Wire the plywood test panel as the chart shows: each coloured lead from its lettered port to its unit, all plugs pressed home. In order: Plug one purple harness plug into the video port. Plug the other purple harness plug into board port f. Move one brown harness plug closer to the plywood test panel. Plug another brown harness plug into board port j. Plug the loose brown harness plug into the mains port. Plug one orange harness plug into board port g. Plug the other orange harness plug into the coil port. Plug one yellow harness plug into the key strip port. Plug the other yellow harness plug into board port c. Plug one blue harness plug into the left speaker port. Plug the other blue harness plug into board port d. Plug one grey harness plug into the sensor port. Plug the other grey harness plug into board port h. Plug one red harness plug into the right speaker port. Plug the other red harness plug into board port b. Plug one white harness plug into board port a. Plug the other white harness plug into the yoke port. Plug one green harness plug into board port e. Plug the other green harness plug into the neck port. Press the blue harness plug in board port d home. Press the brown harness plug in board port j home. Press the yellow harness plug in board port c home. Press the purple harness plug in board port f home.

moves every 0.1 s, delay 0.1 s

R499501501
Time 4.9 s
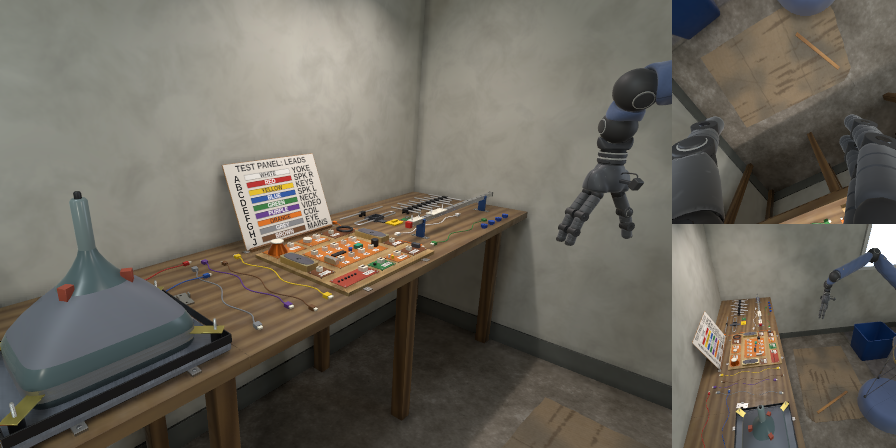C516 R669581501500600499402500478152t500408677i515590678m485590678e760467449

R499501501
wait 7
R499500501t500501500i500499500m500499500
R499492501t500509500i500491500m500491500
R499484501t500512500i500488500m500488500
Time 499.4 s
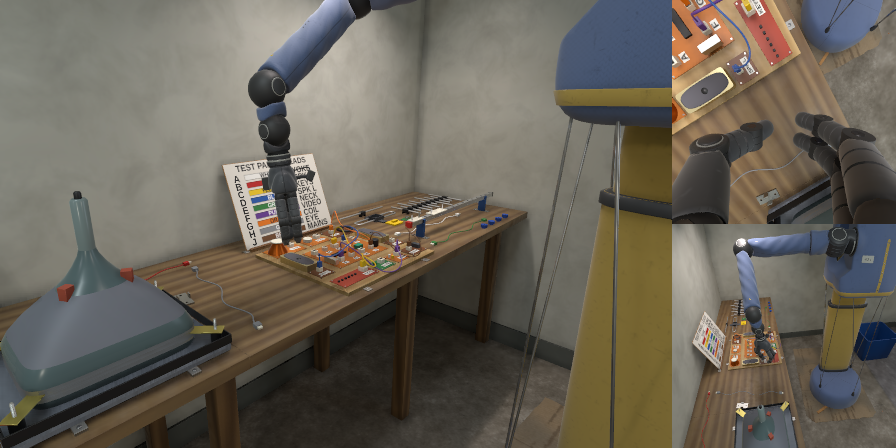C516 R475585504512599496515494401026t500475676i515524678m485524678e518432575

R483512445504529505500
R484513447503528505500
R484516449503527505500
R487523455502522504500
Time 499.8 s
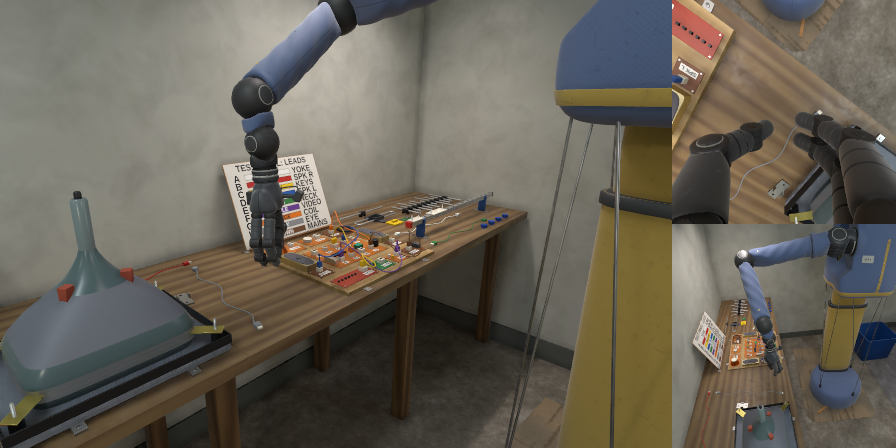C516 R466591479505600498469500405026t500475676i515524678m485524678e505448558

R489530462502517504500e481527466
R493534473501510503500
R495534482500505502500
R498528492
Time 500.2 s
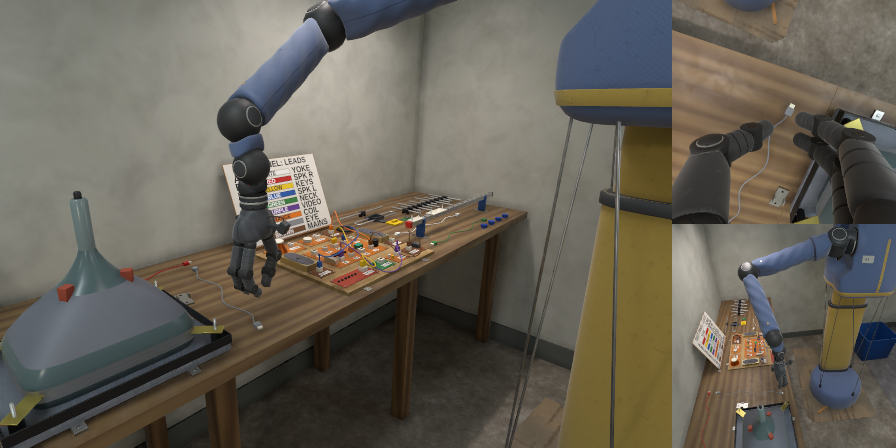C516 R461604465501600500449501414026t500475676i515524678m485524678e498459546

R499518496
R501509499
hold
hold
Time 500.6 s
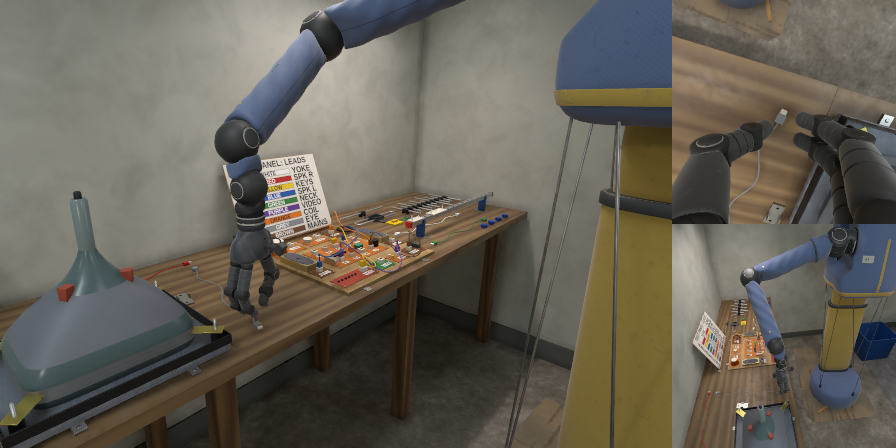C516 R460611463500600500449500414026t500475676i515524678m485524678e498462543

hold
hold
R502505500
R503510501
R505517502500499500500
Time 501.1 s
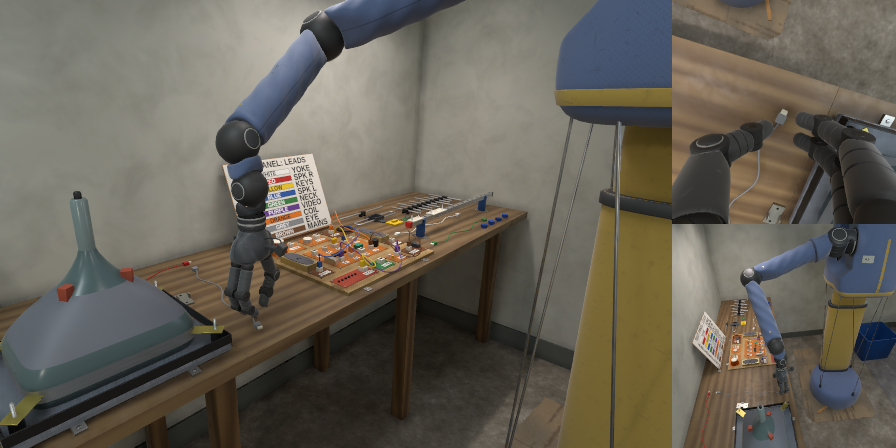C516 R461612463500600500449500414026t500475676i515524678m485524678e498463543

R505520502
R504517502
R502511500
hold
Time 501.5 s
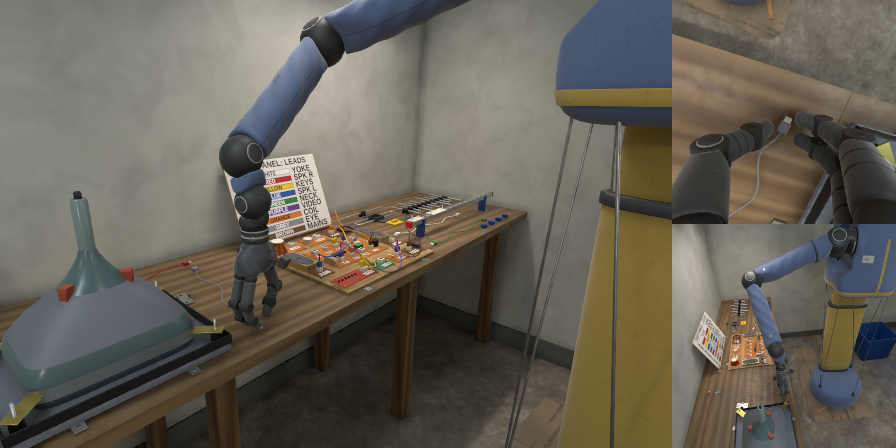C516 R462619464500600500450500414026t500475676i515524678m485524678e498466541

hold
hold
R501500500
hold
R501502500
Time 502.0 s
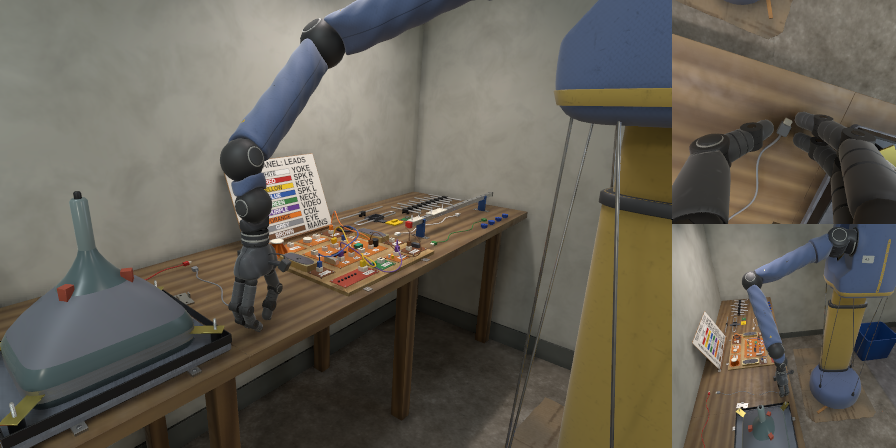C516 R462620464500600500450500414026t500475676i515524678m485524678e498466541

R501505500
R501506500
R501506500
R502506500
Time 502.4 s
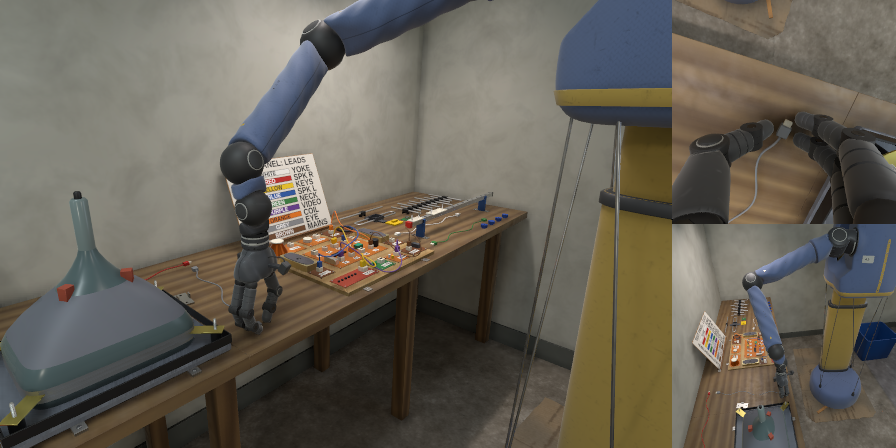C516 R462622464500600500450500414026t500475676i515524678m485524678e498467541

R501500500
hold
hold
hold
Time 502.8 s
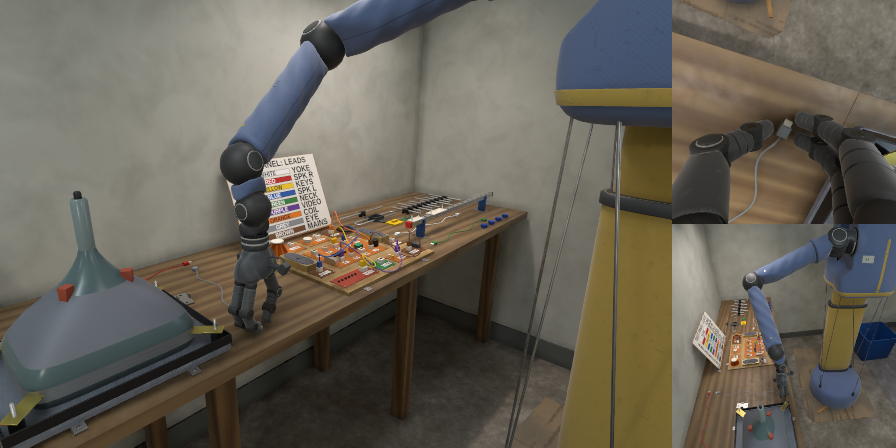C516 R461622464500600500450500414026t500475676i515524678m485524678e498467541

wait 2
R502500500t500503500i500498500m500497500
Rt500504500i500496500m500495500
Rt500504500
R501501499t500504500i500496500m500495500
Rt500504500i500496500m500495500
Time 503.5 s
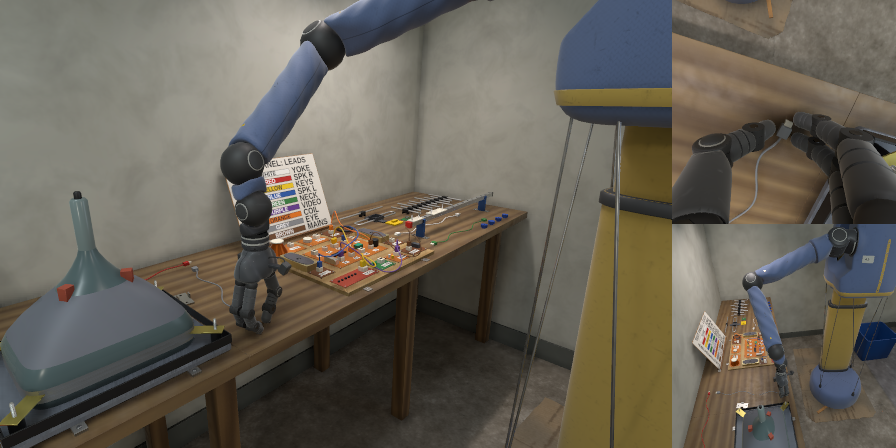C516 R462621464500600500450500414019t500478676i515520678m485519678e498467541

Rt500504500m500495500
Rt500505500i500496500m500495500
Rt500505500i500496501m500495500
R501501499t500505500m500495500
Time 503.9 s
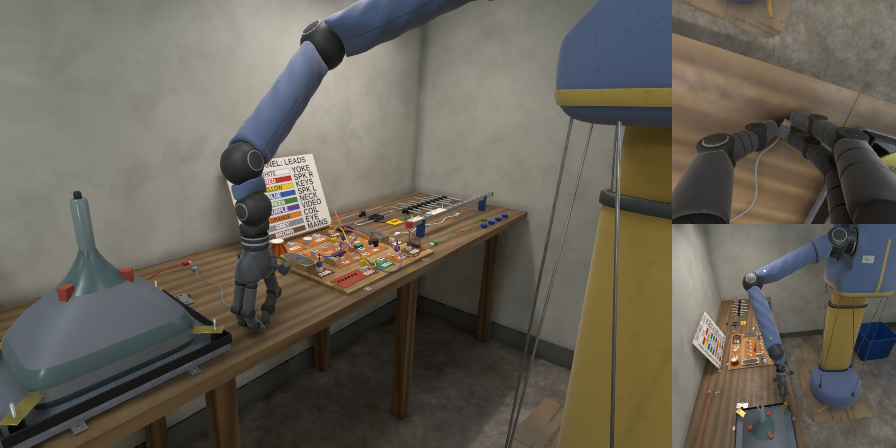C516 R462621464500600500450501414012t500481677i515516678m485514678e498467541

R501501499t500501500i500496501m500500499
R501501499i500494499m500501499
Ri500494499
Rt500504499i500498499m500498500
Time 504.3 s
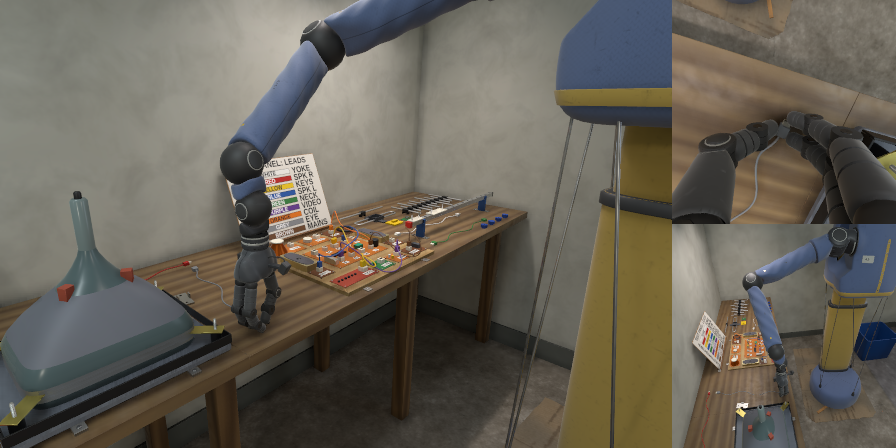C516 R462621464500600500450501414009t500481677i515511678m485514678e498467541

Rt500507497i500498498m500496499
R501500500t500508497i500498499m500495499
R501500500t500506498
hold
